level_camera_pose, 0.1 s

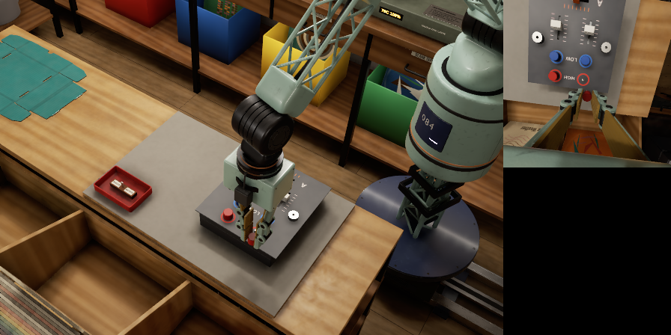R 42 1031 711, -1 100 -1, 82 0 -57, 22. Base. Camera 1154, 3 75 66, 100 -4 0
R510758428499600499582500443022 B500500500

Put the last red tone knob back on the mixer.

R512759436500600500582500443000
